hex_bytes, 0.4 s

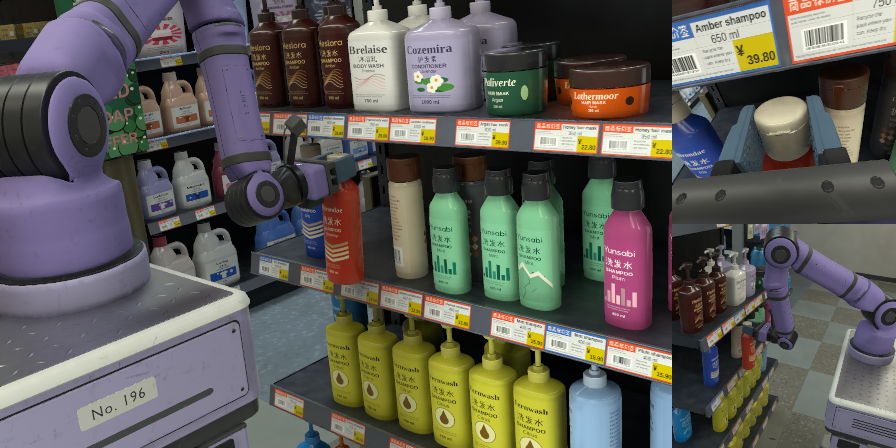R -24 265 1335, 72 -8 69, 70 1 -72, 40. Camera 1251, -3 27 96, 99 10 0

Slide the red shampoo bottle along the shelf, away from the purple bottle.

7A5606B008148997F8B10
